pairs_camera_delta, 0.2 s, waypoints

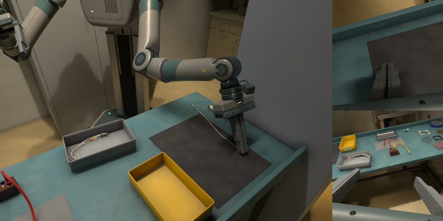R -552 -176 710, 40 86 -31, -92 37 -14, 128. L 244 122 676, 23 96 14, -88 27 -40, 3. Camera 505, 2 -81 -58

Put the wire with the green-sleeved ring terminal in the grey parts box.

R: position x=+0 y=+1 z=-2 rotation rx=+0.0 ry=+0.0 rz=+0.0 | L: position x=+1 y=-30 z=-10 rotation rx=+0.0 ry=+0.0 rz=+0.1 grip=-3
